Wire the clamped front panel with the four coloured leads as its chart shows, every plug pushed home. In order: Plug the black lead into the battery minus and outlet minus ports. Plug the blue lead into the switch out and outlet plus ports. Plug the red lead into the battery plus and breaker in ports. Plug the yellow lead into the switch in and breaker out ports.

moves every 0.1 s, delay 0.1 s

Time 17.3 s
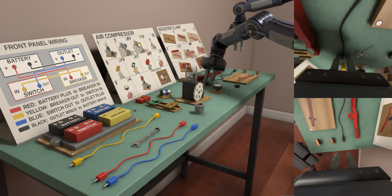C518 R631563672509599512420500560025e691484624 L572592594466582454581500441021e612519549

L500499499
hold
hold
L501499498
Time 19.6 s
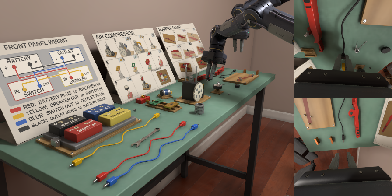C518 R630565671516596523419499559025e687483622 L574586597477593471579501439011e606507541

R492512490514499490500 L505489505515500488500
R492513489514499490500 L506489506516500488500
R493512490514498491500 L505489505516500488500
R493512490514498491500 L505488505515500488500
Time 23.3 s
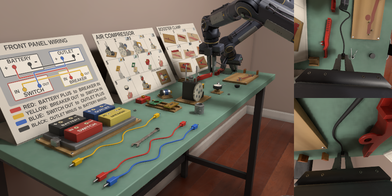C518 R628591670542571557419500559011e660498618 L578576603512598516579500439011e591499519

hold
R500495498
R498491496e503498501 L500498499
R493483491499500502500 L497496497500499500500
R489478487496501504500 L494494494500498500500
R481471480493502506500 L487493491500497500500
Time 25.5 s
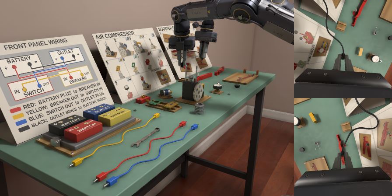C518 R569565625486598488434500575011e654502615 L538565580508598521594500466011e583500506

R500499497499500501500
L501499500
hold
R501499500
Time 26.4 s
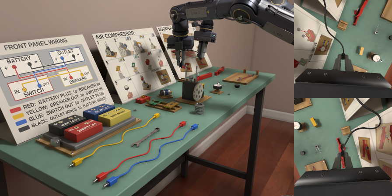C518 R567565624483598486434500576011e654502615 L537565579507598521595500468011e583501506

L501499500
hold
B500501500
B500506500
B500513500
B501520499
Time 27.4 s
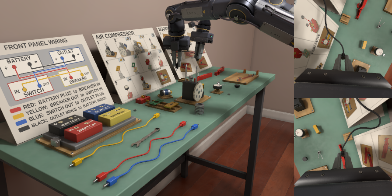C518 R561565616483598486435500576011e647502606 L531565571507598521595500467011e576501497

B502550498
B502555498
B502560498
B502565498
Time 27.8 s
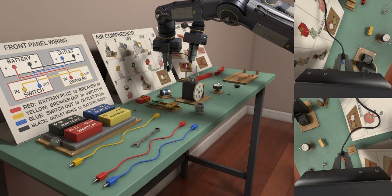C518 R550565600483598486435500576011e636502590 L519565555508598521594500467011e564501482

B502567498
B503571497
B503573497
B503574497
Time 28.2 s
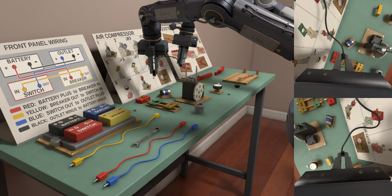C518 R534565578483598486436500577011e620502567 L503565533508598521594500466011e547501460

B502575498
B503576498
B503576497
B503576497
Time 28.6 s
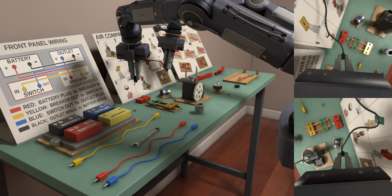C518 R516565554483598486436500577011e602502543 L485565509508598521594500465011e529501436

B502574497
B503573497
B503569498
B502565498
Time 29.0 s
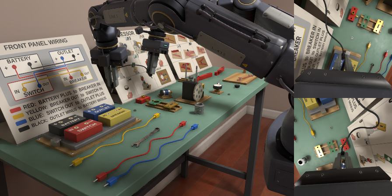C518 R500565533483598486437500578011e584502518 L469565489508598521594500465011e510501412

B502563498
B502558498
B502553498
B502547498
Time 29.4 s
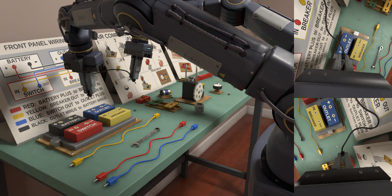C518 R483565510483598487437500578011e569502497 L450565466508598521593500464011e494501392

B501541498
B501536499
L502499500 B501531499
B501523499
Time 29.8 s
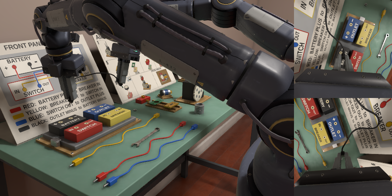C518 R472565497483598487438500578011e558502483 L440565453508598520593500464011e483501378

B500516499
B500509500
hold
hold
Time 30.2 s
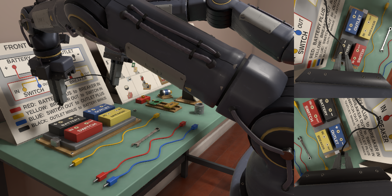C518 R468565491483598487438500578011e554502478 L435565447508598521593500463011e478501372

hold
hold
hold
R500499499499500501500 L501499500502500499500
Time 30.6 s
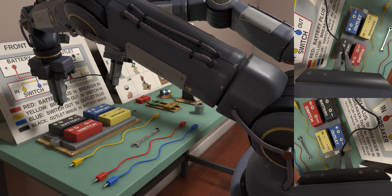C518 R468565491483598487438500578011e554502478 L435565447508598520593500464011e478501372

R500500498498500503500 L502499501504500498500
R498500496496500505500 L503500502508500497500
R497500495494500508500 L503500503512500496500
R495500493492500510500 L503500504516500495500
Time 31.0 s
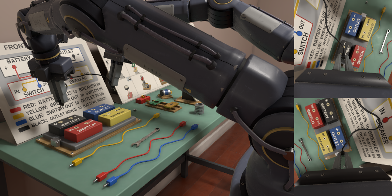C518 R467565490478596483438500578011e555502479 L436565448512595528593499464011e477501370

R495501493491500511500 L503500505518500494500
R494500492490500512500 L504500506519500493500
R494500492490499512500 L504500506519499493500
R494500492490499512500 L504501506519499493500
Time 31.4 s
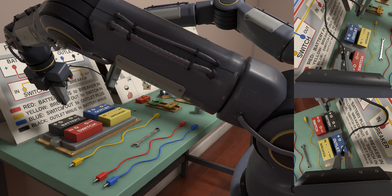C518 R464566487463588471438500578011e561504484 L437566450520584551593500464011e472503359

R494501492491500512500 L504501506518500493500
R494503493491500511500 L504503506518500493500
R494505493492500510500 L504504506516500494500
R495508494494500508500 L503508505512500496500
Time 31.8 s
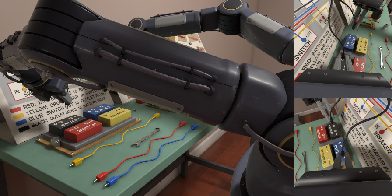C518 R461567484450577460437500578011e566509490 L438567453527566570593500464011e468510350

R497511495496500505500 L503511504508500497500
R498511497497500503500 L503511503505500499500
R499510498 L502510502
R500506498 L502506501500500500500
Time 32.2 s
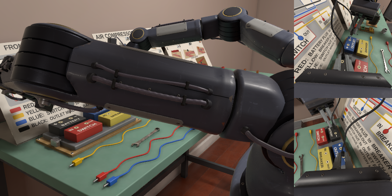C518 R460571483445571456437500578011e568514493 L439571455529557577593500464011e465518347

R501503499 L501503500
L501500499
R501500500 L501500499
hold
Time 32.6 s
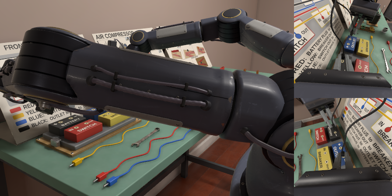C518 R459573483445571455437500578011e568516493 L439573455529557577593500464011e465520347

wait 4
R502499500
hold
hold
hold
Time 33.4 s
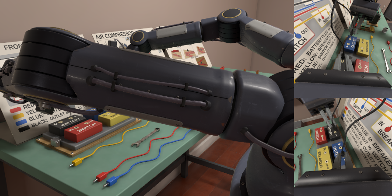C518 R459573483445571456437500578011e568516493 L439573455529557577593500464011e465520347

R500502498 L501501499
R499504498 L500503498
R500505498 L500504499
R501504499 L501504499
R501505500 L502505500
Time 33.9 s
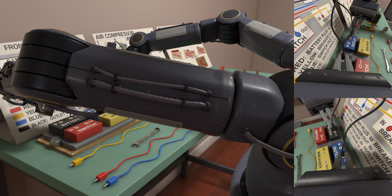C518 R459575482445571455437500578011e567516493 L439574455529557577593500464011e465520347

R501506500 L501506499
L501504499
R502503500 L501503500
R502502500501500499500
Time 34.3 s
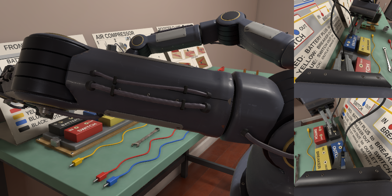C518 R459576482444570455437500578011e567518494 L439576455529557577593500464011e465522347

hold
hold
R502504500 L501505500
R502508500 L501509500499500500500
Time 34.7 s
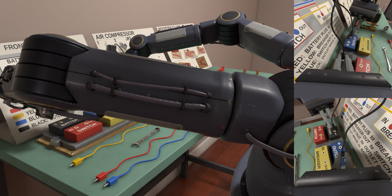C518 R459577482444570456437500578011e567518493 L439576455529557577593500464011e465522347

R502510500500500498500 L501510500
R502510500 L501511500498500500500
R502511500 L501512500
R502512500 L501513500
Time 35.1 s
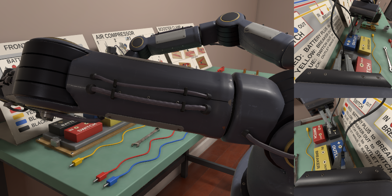C518 R459578482444570455438500578011e566519494 L439577455530556577593500464011e464523347

hold
L501510500
hold
hold
R502504500501500497513 L501506499497500501513
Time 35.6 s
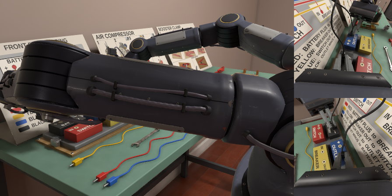C518 R459579482444570455438500578011e566520494 L439578455530556577593500464011e464524348

R502502500 L501502499
R502501500
L501501499
hold
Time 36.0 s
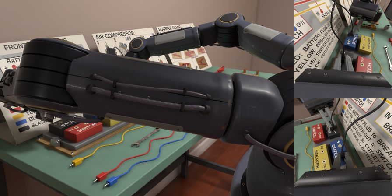C518 R459580482446571456438501578021e566519493 L439578455530557576593500464011e464523348

hold
hold
L501499499500500500500
R501499499
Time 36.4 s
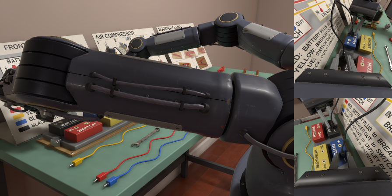C518 R459580482446572456438501578024e566519493 L439579455529558576593499464024e465523348

hold
hold
R503497501 L500497497
R505494503 L499495493
R510489506 L498491488
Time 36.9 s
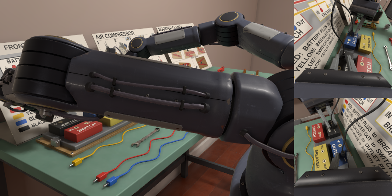C518 R459579483446572456438501578024e566518493 L438578454530558576593499464024e465522348

R514486506501499500500 L499489483498500501500
R520485506502499498500 L503489478495501503500
R525487503504499497500 L509491474492501504500
R529490499505498495500 L516495471489502506500
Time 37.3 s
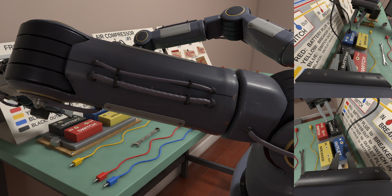C518 R466574485448574457437501578024e571514494 L438574447528562573593500464024e465517343

R531493496506498494500 L521498471486502508500
R532495494507497493500 L524500471484502509500
R534496493508497493500e516477496 L526500471483503509500
R534496492507497493500 L527500470483503509500
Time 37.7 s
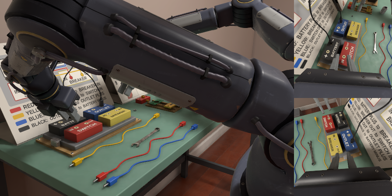C518 R478571483456581463434499575024e578503494 L447574435522578558592503461024e471502337

R533496492507498493500 L526500471483503510500
R531496492508498493500 L523500474483503510500
R530496492508497492500 L520500477483503509500
R528497492507497492500 L516501482483502509500
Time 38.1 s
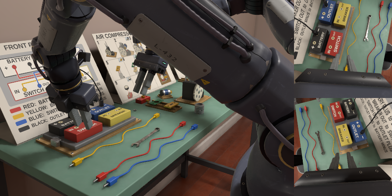C518 R491570480465589471432497573024e585493490 L457574423512592537590506456024e480486338

R526497492507497493500 L514501485483502509500e514485518
R526496491507497493500 L512501487482503509500
R525496490507498493500 L511501487482503509500
R525496491507498493500 L511500489483502510500
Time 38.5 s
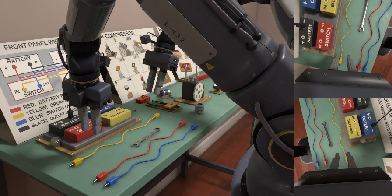C518 R502568477476595479429498570024e589484485 L462575417500599513587506451024e487478345

R526496491508497492500 L512500488483502510500
R526496491508497492500 L512500487483503509500
R526496491508498493500 L513500485483503509500
R526496491507498493500 L515501484483502509500
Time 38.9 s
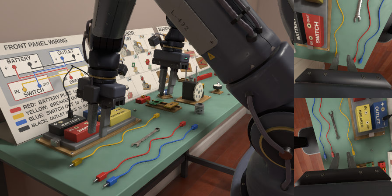C518 R512567473487598489426498568024e592477479 L466575412486598489584506447024e492475354

R528496491507497493500 L517501481483502510500
R529497492507497493500 L517501480483503510500
R529496492507498493500 L518501480484503509500
R528496491507498493500 L519501480483502509500
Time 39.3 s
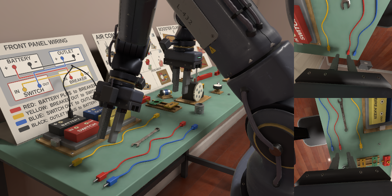C518 R522566470495600497424498565024e595471474 L472576405473591469582505443024e497473363

R527496492507498493500 L518501480483502509500
R525497493507498493500 L516500482485502508500
R522497494506498494500 L513500485488502507500
R515497494504498496500 L510500489491501505500
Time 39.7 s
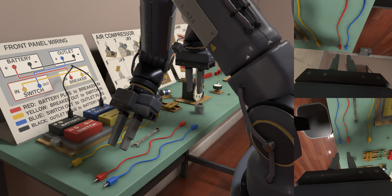C518 R535564467506599509422499562024e599467468 L480576396460576449579501439024e501474372

R509498496502499498500 L507499493495500503500
R505499498501500499500 L504500496497500501500
L501500498
hold
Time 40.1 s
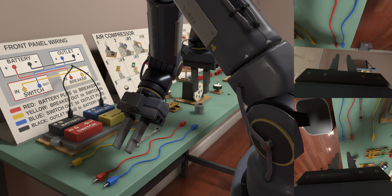C518 R538564466509599512421500561024e600466466 L482576394456571444579500438024e503475376

hold
L501499499
hold
hold
R500500499
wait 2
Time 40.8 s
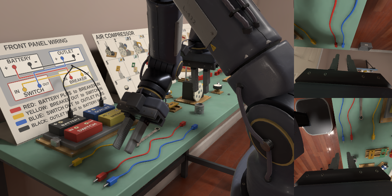C518 R538564466509599512421500562024e600466466 L482576394457571444579500438024e503475376

R500499499
hold
L500501498
L498504496
L496510493500500500495
L493516491
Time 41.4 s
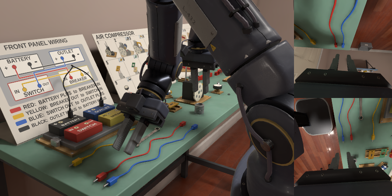C518 R538564466509599512421500562024e600466466 L482577393457571444579500438024e503475377

L491520489
L491523488
L493521490
L496518493
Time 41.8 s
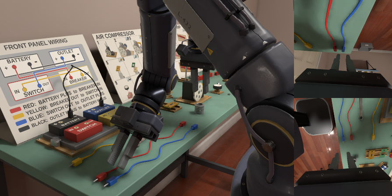C518 R538564466509599512421500561024e600466466 L478585390457571444579500439019e500479379

L498512496e492509503
L499507498
L500504499
hold
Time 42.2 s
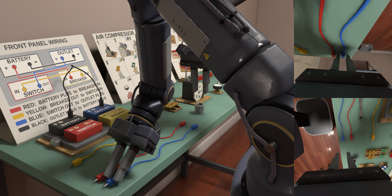C518 R538564466509599512421500562024e600466466 L477591388457571444579500439019e497482380

hold
L500499499501500500481
hold
hold
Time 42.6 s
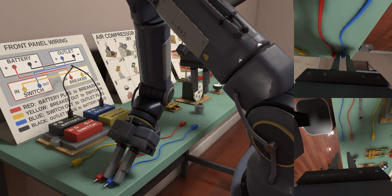C518 R538564466509599512421500561024e600466466 L477591388457571444579500439019e497483380

hold
hold
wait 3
R501499499501500499500 L501498500501500499500
L502495501503500497500
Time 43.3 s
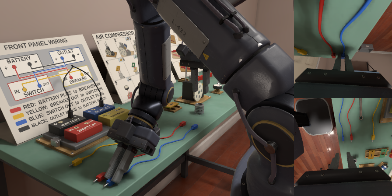C518 R538564466509599512421500562024e600466466 L476591388457571445579500439011e496482380

R500500499503500498500 L503492502507500495500
R500501499504500497500 L504489503510500493500
R499502497506500496500 L505488504513500490500
R498504496508500494500 L505488505515500489500
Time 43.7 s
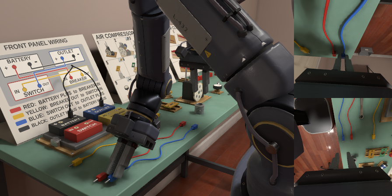C518 R538564466511598514421500561024e597466467 L477589389460577449579500439011e496478373

R496507494510500493500 L505489505516500488500
R494509492510500492500 L504490505515500488500
R494510491511500492500e461513500 L504491505515500488500
R493510491512500491500 L505491505516500488500
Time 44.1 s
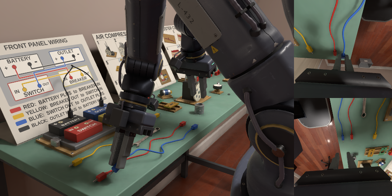C518 R536567463521594527421500562024e586469467 L479584391476592469579500438011e497472357

R493510491511500491500 L505491505516500488500
R493510490511500491500 L505490505516500488500
R494510491511500492500 L505490505515500488500
R494510491511499492500 L505490505515500488500
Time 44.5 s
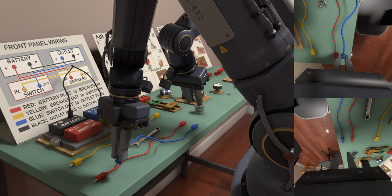C518 R533571460533585542421501562024e569475464 L481580394493599491579500438011e498469342

R494509492510499493500 L504491504514500489500
R495507493509500494500 L504492503512500491500
R496505495506500495500 L504493503509500494500
R498503497504500497500 L503495502505500496500
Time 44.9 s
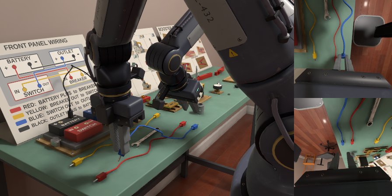C518 R530575456541574553421500561024e555481458 L482577395508599511579500438011e498469332

hold
L501499500501500499500
hold
hold
